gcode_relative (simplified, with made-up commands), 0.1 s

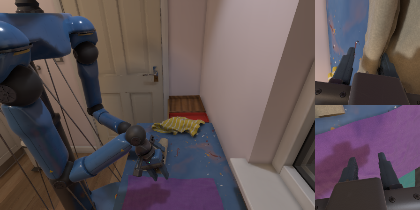R 454 -158 915, 37 -4 -93, 92 -9 37, 40. L 438 36 855, 78 -7 -62, -62 6 -78, 46. Base. Camera 494 -612 1504, -7 87 -48, 100 6 -5

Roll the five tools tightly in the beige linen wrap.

T2 G91 G1 X-4.0 Y1.1 Z1.0 A0.0 B0.7 C0.0 S57.0
